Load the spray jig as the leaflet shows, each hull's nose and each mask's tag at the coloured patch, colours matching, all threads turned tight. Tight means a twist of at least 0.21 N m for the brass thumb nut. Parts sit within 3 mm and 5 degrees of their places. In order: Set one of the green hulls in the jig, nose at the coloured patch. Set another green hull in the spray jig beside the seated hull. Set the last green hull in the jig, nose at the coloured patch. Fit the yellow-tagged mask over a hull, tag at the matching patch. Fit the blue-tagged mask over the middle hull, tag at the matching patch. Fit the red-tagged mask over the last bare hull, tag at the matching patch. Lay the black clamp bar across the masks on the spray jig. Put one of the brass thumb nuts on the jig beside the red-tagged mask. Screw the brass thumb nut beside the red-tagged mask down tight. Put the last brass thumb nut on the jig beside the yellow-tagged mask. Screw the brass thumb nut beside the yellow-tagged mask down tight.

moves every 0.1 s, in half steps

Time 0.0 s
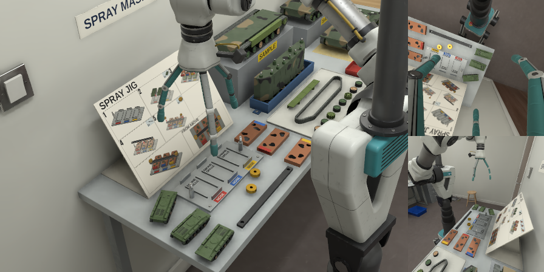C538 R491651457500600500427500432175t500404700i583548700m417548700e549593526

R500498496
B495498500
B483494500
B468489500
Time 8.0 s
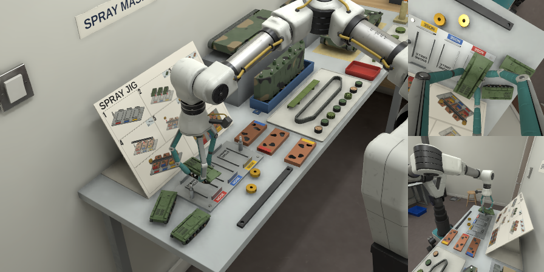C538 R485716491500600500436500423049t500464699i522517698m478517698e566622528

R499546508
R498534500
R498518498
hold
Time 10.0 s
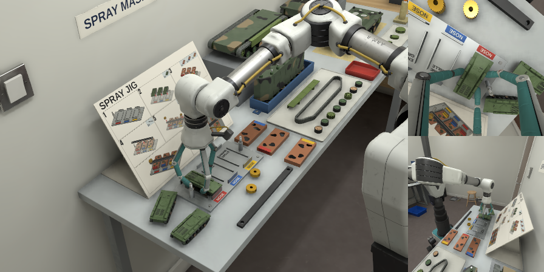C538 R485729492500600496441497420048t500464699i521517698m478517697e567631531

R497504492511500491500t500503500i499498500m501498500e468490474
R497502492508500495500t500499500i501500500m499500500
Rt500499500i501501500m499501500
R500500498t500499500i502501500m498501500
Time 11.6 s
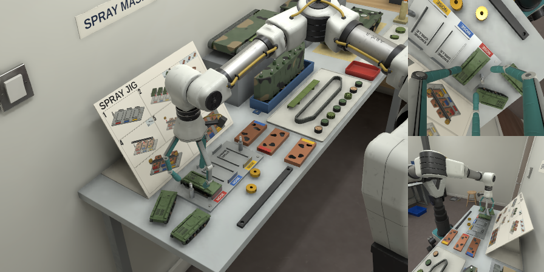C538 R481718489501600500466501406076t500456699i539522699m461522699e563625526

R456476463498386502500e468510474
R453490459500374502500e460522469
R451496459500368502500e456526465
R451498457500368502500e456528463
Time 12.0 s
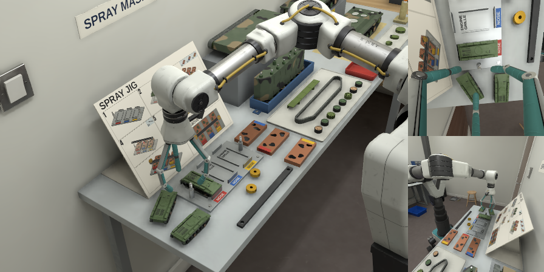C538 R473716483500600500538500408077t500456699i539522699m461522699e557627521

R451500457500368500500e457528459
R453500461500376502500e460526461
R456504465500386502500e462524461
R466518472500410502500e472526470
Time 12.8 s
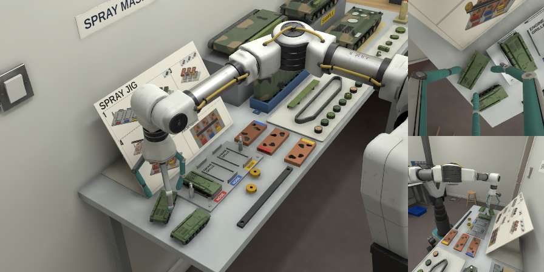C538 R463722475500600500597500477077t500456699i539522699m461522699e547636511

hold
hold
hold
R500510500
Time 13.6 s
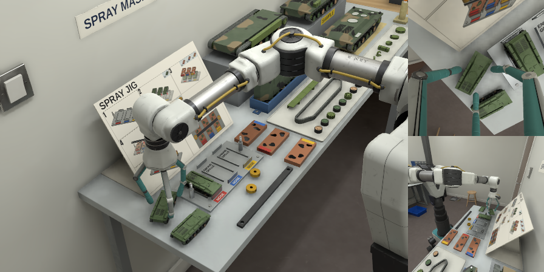C538 R463729475500600500597500477074t500457699i538522699m462522699e547640511

R500522496t500512500i490494500m510494500
R500510498t500503500i496498500m504498500
R500504498t500506499i492495499m508495499
Rt500510498i488492497m512492497
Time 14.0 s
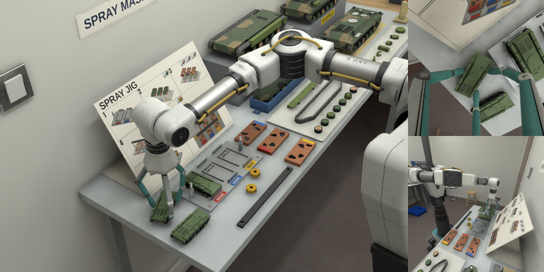C538 R463731475500600500597500477058t500463699i530518699m470518699e546642510

hold
Rt500514498i489492498m511492498
Ri491492498m509492498
Rt500513498
Ri493491498m507491498
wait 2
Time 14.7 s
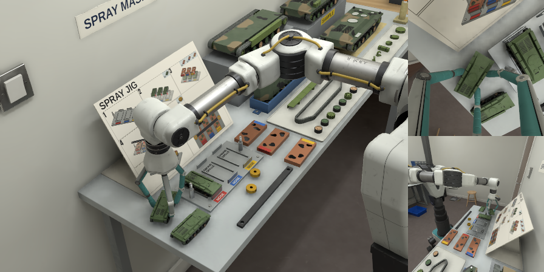C538 R463731475500600500597500477049t500465699i523517698m477517698e546642510

R500488498
R502476498500502500500
R506452504500510500500e508468507
R513430511500522500500i495490498m506491498
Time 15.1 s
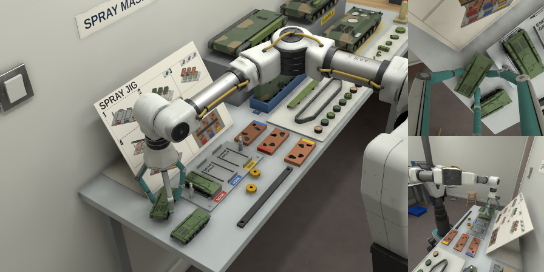C538 R464727475500600500596500473049t500465699i523517698m477517698e547640511

R526410526500546500500
R542404537500570500500
R557416552500592500500i493493498m507492498e559444554
R566434561500608500500e564448556
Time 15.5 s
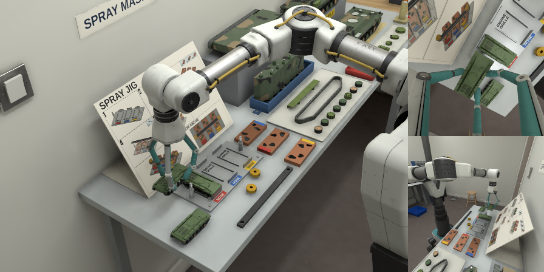C538 R471712482499600500577501436049t500464699i523517698m477517698e554630518

R570460567500616498500e570458557
R570480569500620498500e569468553
R570496567500620498500e569474549
R570508567500620500500t500511498i495493498m505493498e567484547
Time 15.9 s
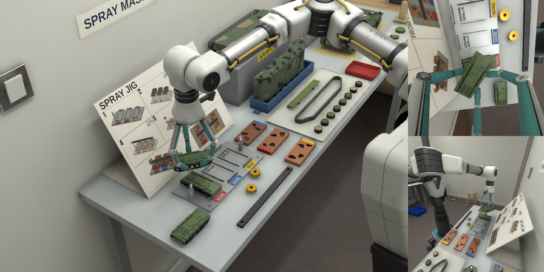C538 R483709495500600500517500401049t500465699i522518698m478517698e566623528

R568526565500618500500i496493498m504493498e565496544
R566544563500612498500e559506540
R555558552500596498500e550514533
R543564539500576498500t500512498i495492498m506492498
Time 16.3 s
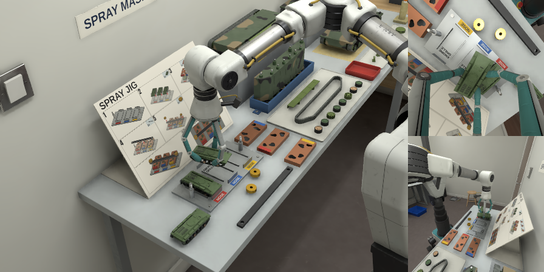C538 R493716506500600500455500411049t500464699i522517698m477517698e577622535

R529554522500548498500t500513498i494492498
R515538511500526500500
R504518502m507492498
hold
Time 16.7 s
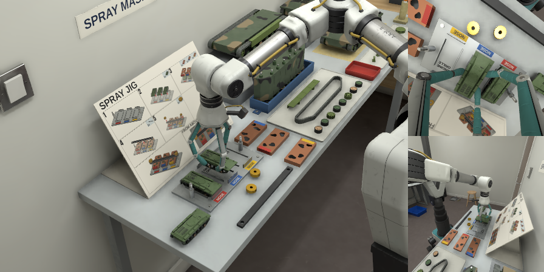C538 R496723508500600500441500419049t500465699i522517698m478518698e580626537

R500500498
Rt500512498m505492498
hold
R500498498t500511498i495493499
R500502498498500502500
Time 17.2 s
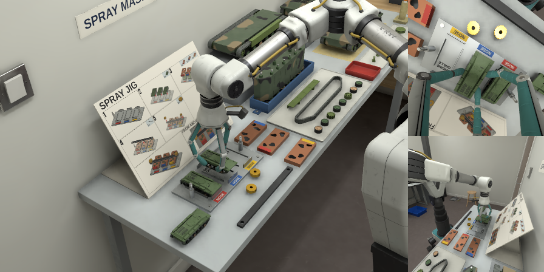C538 R496723508500600500441500419049t500465699i522518698m478518698e580626538

R498510498496502504500
R500516500490502505500
R502518502485500509500m504493499
R504518502485500509500
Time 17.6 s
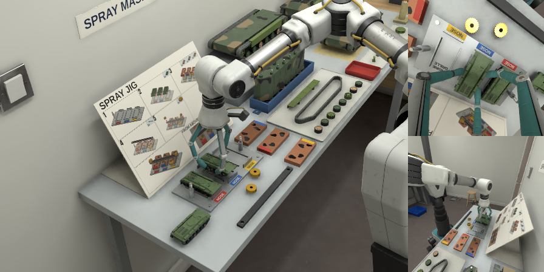C538 R496726508496600493440493420049t500465699i522518698m478518698e582629539

R504514502491500507500
R502510500i497493499
Rt500510499m503493499
R500504498
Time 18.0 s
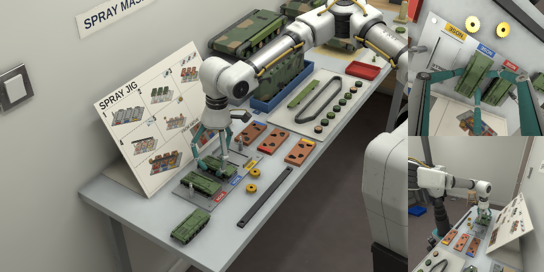C538 R496728508494599491441489420049t500464699i523518698m477518698e585632541

R500500498502500498500i497494499m503494499
R500500498506500496500t500509498i498494499m502494499
R498500496511500493500t500508498i499495499m501495499
R496502494513500491500i500495499m500495499e467484482
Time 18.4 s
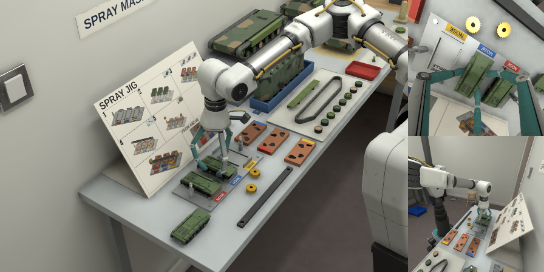C538 R496729509496600494440493420050t500465699i523518698m477518698e583631540

R496502494515500489500t500508499i499495499m501495499
R496502494513500491500t500504500i499497500m501497500
R496502494509500493500t500499500i499500500m500500501
Ri501500500m499500500
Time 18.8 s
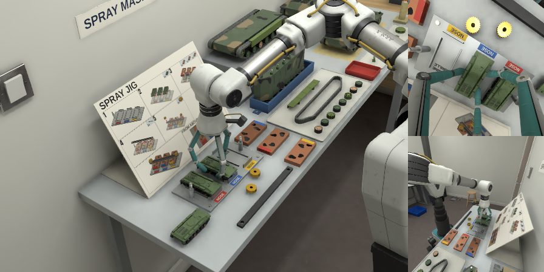C538 R496729508502600501440502420052t500463699i523519699m477519699e578629537

R498500496502500498500t500498500i502500500m498501500
R500500496t500498500i502501500m497501500
Rt500497500i503501500m497501500
Rt500493500i510504500m490503500
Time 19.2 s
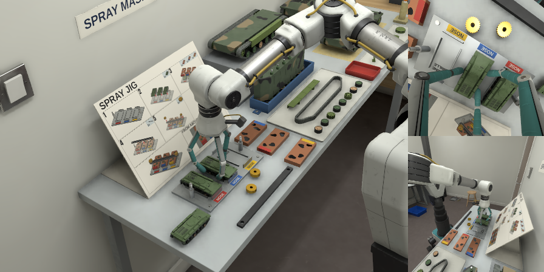C538 R496730508502600501440502420057t500460699i526520699m474520699e577629536

R500498498t500496500i510503501m490502501
Rt500499500i508501501
R500494498m496500501
R500486498i502499500m498500500
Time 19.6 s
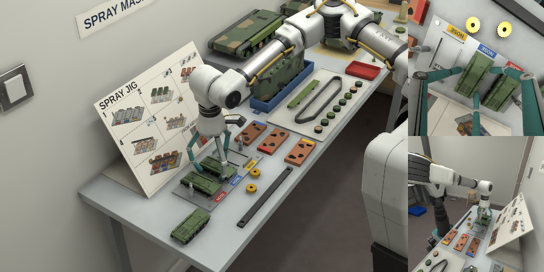C538 R496729508502600501440502420071t500458699i536521699m464521700e577629536

R500472496500500502500
R498450494500498502500
R497436484500488502500t500497500i503501500m498501500
R489434459498470502500
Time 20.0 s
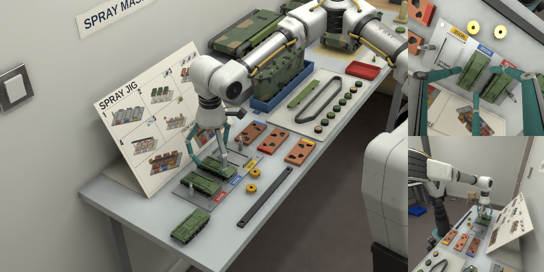C538 R495721507501600501443501418074t500456699i538521699m463522699e578625537

R479448428498446500500t500498500i502501500m498501500
R467466394498420500500e448492466
R457482367500398500500e427502453
R452492348500382502500e416508442
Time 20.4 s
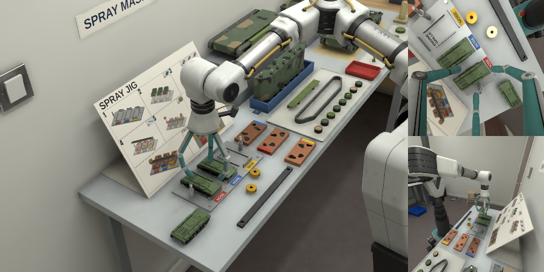C538 R490716489500600501489501401077t500455699i539522699m462522699e571623531

R450500342500376500500e410518434
R450502342498376500500e409524426
R454510351498384500500e415528424
R460524373498402500500e428532431
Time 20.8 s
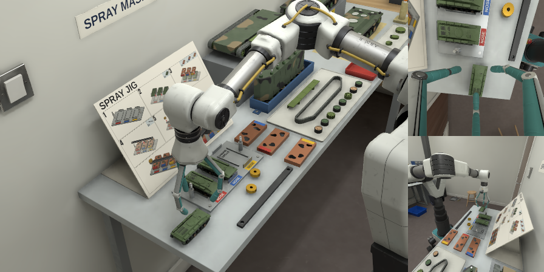C538 R482717463500600500557500418077t500455699i539522699m462522699e555626519

R472536404500424502500
R484536441500452502500
R492528469500476502500
hold
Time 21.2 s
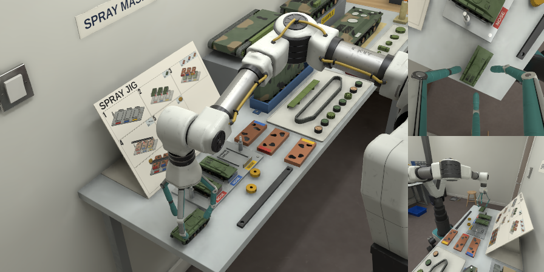C538 R479723453500600500577500437077t500455699i539522699m462522699e548631511

hold
hold
hold
R500510498
R500522498
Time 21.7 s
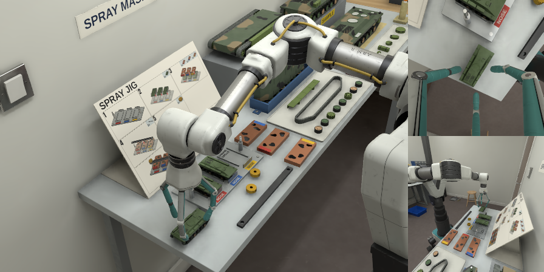C538 R479724452500600500578500437077t500455699i539522699m462522699e547632511

R500532498
R500536500t500503500i497499500m502498500
R500530498t500508500i493496500m507496500
R500522498t500512500i490494500m510494500
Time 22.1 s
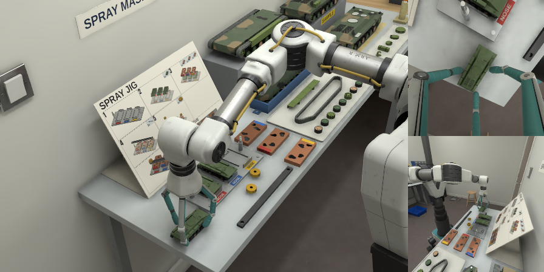C538 R478730453500600500578500437066t500461699i534520699m466520699e547636511

Rt500504499i494497499m506497499
Rt500507498i490494498m510494498
Rt500510498i488492497m512492497
R500500498
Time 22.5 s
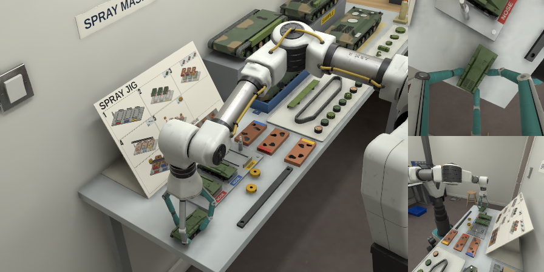C538 R479731453500600500577500437052t500463699i525517698m475517698e547636511

Rt500514498i491492498m509492498
Rm506492499
Ri494491498
Rt500512498m506491498
hold
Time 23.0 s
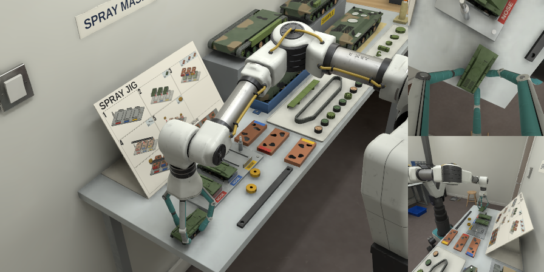C538 R479731453500600500577500437050t500464699i524517698m476517698e547637511

Ri492492498m508492497
R500494500
R502484502500502500500
R507464516500510500500e513476513
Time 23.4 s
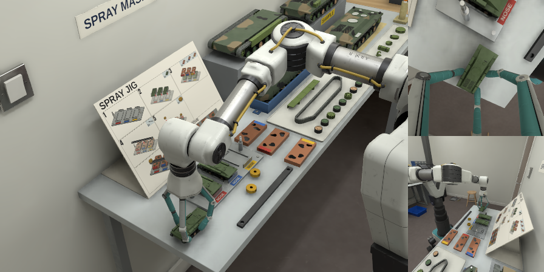C538 R479730453500600500577500436049t500464699i522517698m477517698e547636511

R516442537500524500500e528458528
R526424566500542500500
R536418597500558500500
R544426619500572498500
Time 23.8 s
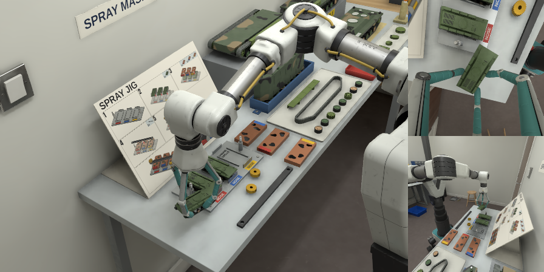C538 R483718466499600500558500419049t500464699i522517698m478517698e554628518

R551446634500580498500e587464572
R551468636500584498500e592470568
R553484638500584498500
R551494638502584498500
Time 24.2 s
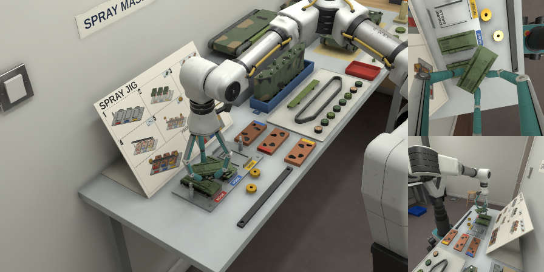C538 R492713490500600499512499401049t500464699i522517698m478517698e570623531

R551498638502584498500
R551504636502584500500e585498546
R551514634500582500500e580502539
R546528619500574500500
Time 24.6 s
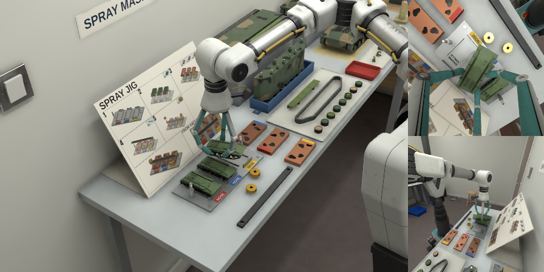C538 R500714514500600499463499407049t500464699i522517698m478517698e585622539

R538544597502560498500
R526550568502544498500
R513542539502526500500
R507526516502512500500
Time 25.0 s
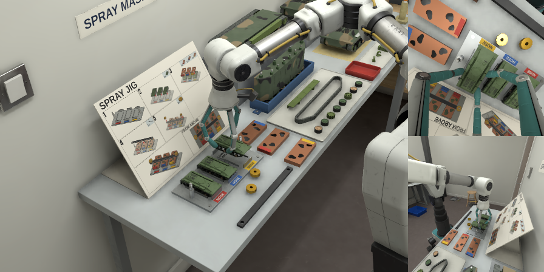C538 R504722526500600500441500419049t500464699i522517698m478517698e592626543

hold
R500502498
hold
hold
hold
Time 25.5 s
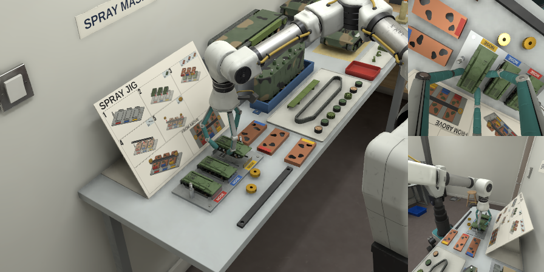C538 R504723526500600500440500420049t500464699i522517698m478517698e592627543

R500504496496500504500
R500512496491500507500
R504518498485500511500
R504518502485500511500
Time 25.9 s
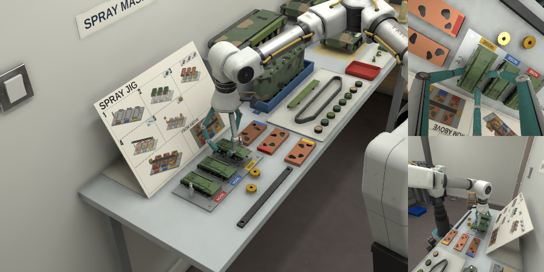C538 R504725526496600495441493420049t500464699i522517698m478517698e594629544

R504516502487500509500
R502514500
R500508498
R502504498
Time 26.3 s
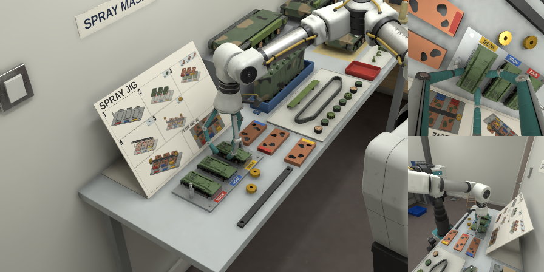C538 R504728526493599490441488420049t500464699i522517698m478517698e598633546

R502500500502500498500
R502500500504500496500
R500500498508500495500
R498502494513500493500e471488490
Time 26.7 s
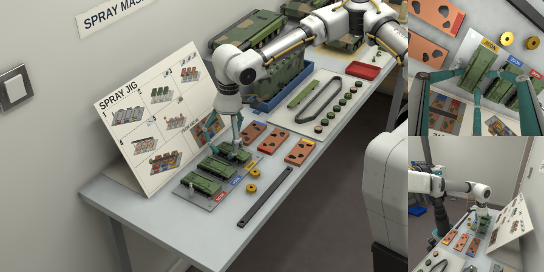C538 R505728526495600493441491420049t500464699i522517698m478517698e597632546

R497502492515500491500
R495502492515500489500t500509499i496493499m505494499
R496502494511500491500t500503500i499498500m502498500
R496502494t500499500i501500500m499500500
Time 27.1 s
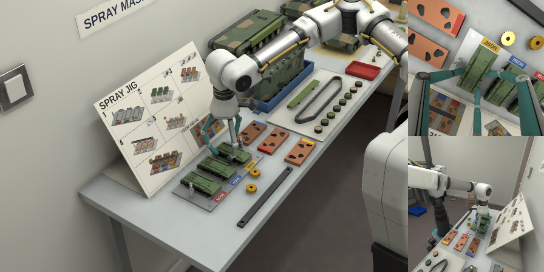C538 R505729526501600501440501420050t500463699i522518698m478518698e591630543

Rt500499500i501501500m499501500
Rt500499500i502501500m498501500
Rt500498500i502501500m497501500
Rt500494500i507503500m493503500
